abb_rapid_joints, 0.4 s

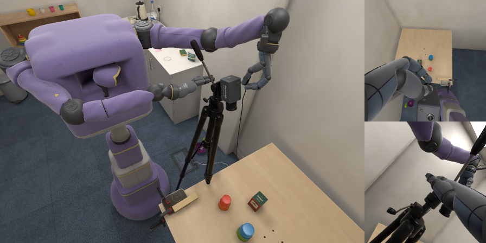R joints 75 -20 -89 69 -141 16 -144, 351 357 726, 12 64 -76, 14 75 65, 27, tips 52 88 63, 26 131 84, 7 131 84. L joints 92 46 -44 51 73 -115 47, 521 440 870, -30 -60 -74, -68 -41 60, 3, tips 17 -30 105, 26 -49 107, 7 -49 107. Torso joints 743. Camera 892 -26 1299, -57 32 -75, 49 87 0
T_ROB_R: MoveAbsJ [74.8,-19.8,-88.9,69.2,-140.5,16.2,-144.4], vmax, fine, tool0;
T_ROB_R: g_MoveTo 26.9;
T_ROB_R: Set_thumb [52.3,88.0,63.0];
T_ROB_R: Set_index [26.3,130.5,83.9];
T_ROB_R: Set_middle [7.2,130.5,83.9];
T_ROB_L: MoveAbsJ [91.5,46.2,-44.4,51.3,72.8,-115.4,46.8], vmax, fine, tool0;
T_ROB_L: g_MoveTo 3.1;
T_ROB_L: Set_thumb [17.0,-29.9,105.3];
T_ROB_L: Set_index [26.3,-48.6,106.7];
T_ROB_L: Set_middle [7.2,-48.6,106.7];
Set_torso [743.3];

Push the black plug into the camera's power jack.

T_ROB_R: MoveAbsJ [74.8,-19.7,-88.8,69.5,-140.7,16.5,-144.3], vmax, fine, tool0;
T_ROB_R: g_MoveTo 26.7;
T_ROB_R: Set_thumb [51.6,88.5,63.1];
T_ROB_R: Set_index [26.3,130.8,83.8];
T_ROB_R: Set_middle [7.2,130.8,83.8];
T_ROB_L: MoveAbsJ [91.3,46.5,-44.3,52.1,73.1,-115.6,47.2], vmax, fine, tool0;
T_ROB_L: g_MoveTo 0.0;
T_ROB_L: Set_thumb [14.1,-45.1,99.8];
T_ROB_L: Set_index [26.3,-36.8,101.0];
T_ROB_L: Set_middle [7.2,-42.9,104.0];
